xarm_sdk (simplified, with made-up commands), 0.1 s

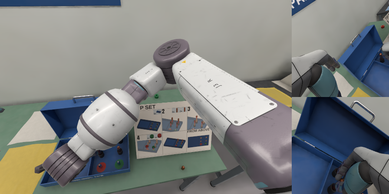R 470 188 90, 5 -2 -100, 99 -11 6, 2, tips 21 45 152, 31 66 154, 6 69 154. L 486 496 357, 1 1 -100, -90 44 -1, 119, tips 22 14 152, 30 -130 154, 6 -130 154. Base. Head -10 42. Camera 197 -15 649, 73 -13 -67, -17 -98 0
right.set_servo_cartesian([469.8, 187.7, 89.9, 176.8, 0.8, 83.9])
right.set_gripper_position(18)
right.move_thumb(21.3, 45.0, 152.0)
right.move_index(30.8, 66.4, 153.6)
right.move_middle(6.0, 69.3, 153.5)
left.set_servo_cartesian([486.4, 495.8, 357.0, -179.4, 0.8, -116.3])
left.set_gripper_position(850)
left.move_thumb(21.5, 13.7, 151.9)
left.move_index(29.9, -129.6, 153.6)
left.move_middle(5.8, -130.1, 154.5)
base.move(0.0, 0.0, 0.0)
head.move(-10.0, 41.9)

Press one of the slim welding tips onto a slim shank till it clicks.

right.set_servo_cartesian([469.6, 186.6, 84.2, 177.0, 0.8, 83.9])
right.set_gripper_position(0)
right.move_thumb(22.2, 61.4, 146.3)
right.move_index(29.8, 57.7, 150.0)
right.move_middle(6.6, 61.3, 150.1)
left.set_servo_cartesian([487.1, 496.1, 356.9, -179.4, 0.7, -116.3])
